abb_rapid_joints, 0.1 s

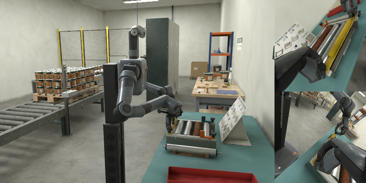R joints -5 51 -32 137 64 -71 -46, 311 -113 113, -1 -1 -100, -9 100 -1, 25, tips 20 26 123, 25 64 123, 6 70 124, -13 40 59. L joints -28 59 -19 139 32 -46 8, 359 223 116, 0 0 -100, -81 59 0, 30, tips 17 -25 123, 26 -71 124, 6 -72 124, -14 -42 57. Torso joints 810. Base. Camera 356 -1618 666, -17 97 -19, 99 17 -1
T_ROB_R: MoveAbsJ [-5.4,51.2,-32.4,136.8,63.7,-70.7,-45.8], vmax, fine, tool0;
T_ROB_R: g_MoveTo 24.7;
T_ROB_R: Set_thumb [19.9,26.1,122.9];
T_ROB_R: Set_index [25.1,64.3,123.3];
T_ROB_R: Set_middle [5.6,70.3,124.1];
T_ROB_R: Set_ring [-13.3,40.3,59.4];
T_ROB_L: MoveAbsJ [-28.0,59.2,-19.3,138.9,31.9,-45.9,7.6], vmax, fine, tool0;
T_ROB_L: g_MoveTo 29.7;
T_ROB_L: Set_thumb [16.9,-25.2,122.8];
T_ROB_L: Set_index [25.7,-70.6,124.3];
T_ROB_L: Set_middle [5.6,-72.2,123.7];
T_ROB_L: Set_ring [-13.5,-42.5,56.5];
Set_torso [810.0];
Set_base [0.0,0.0,0.0];

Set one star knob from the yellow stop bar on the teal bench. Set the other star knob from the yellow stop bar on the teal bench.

T_ROB_R: MoveAbsJ [8.5,51.6,-38.0,130.0,78.4,-81.0,-65.5], vmax, fine, tool0;
T_ROB_R: g_MoveTo 12.7;
T_ROB_R: Set_thumb [14.2,29.1,122.9];
T_ROB_R: Set_index [25.1,66.3,123.7];
T_ROB_R: Set_middle [5.6,66.3,123.5];
T_ROB_R: Set_ring [-13.2,40.8,58.2];
T_ROB_L: MoveAbsJ [-32.4,39.2,-22.7,138.9,3.1,-57.6,27.8], vmax, fine, tool0;
T_ROB_L: g_MoveTo 13.9;
T_ROB_L: Set_thumb [21.4,-57.3,110.7];
T_ROB_L: Set_index [23.7,-52.1,119.3];
T_ROB_L: Set_middle [5.6,-53.3,117.8];
T_ROB_L: Set_ring [-13.3,-41.7,57.1];
Set_base [-0.1,0.0,0.0];
